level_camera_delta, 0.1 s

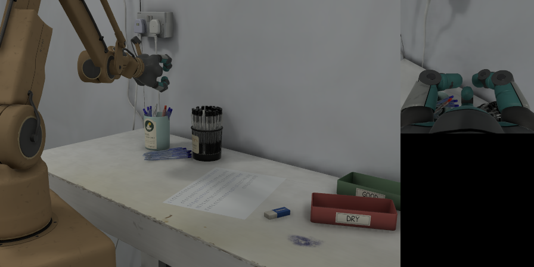R -117 205 1546, 58 25 78, 80 0 -59, 20, tips 0 -20 109, 18 10 110, -18 10 109. Camera 447, 0 25 97, 100 0 0

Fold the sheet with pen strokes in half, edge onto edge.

R500500500500500500509t500493506i506504506m494503506
